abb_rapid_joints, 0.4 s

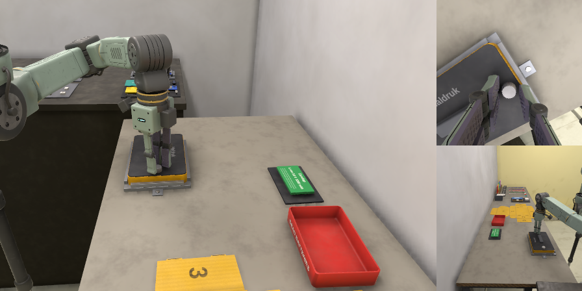R joints -75 91 72 138 76 101 148, 535 34 61, 0 0 -100, -54 -84 0, 26. Torso joints 614. Base. Camera 566 -630 459, 14 87 -47, 99 -14 3
MoveAbsJ [-74.7,91.2,72.2,137.8,75.8,100.6,148.4], vmax, fine, tool0;
g_MoveTo 26.4;
Set_torso [613.7];
Set_base [0.0,0.0,0.0];

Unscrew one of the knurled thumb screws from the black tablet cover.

MoveAbsJ [-76.0,96.5,74.4,137.8,74.2,95.5,143.5], vmax, fine, tool0;
g_MoveTo 15.4;
Set_base [0.0,-0.1,0.0];
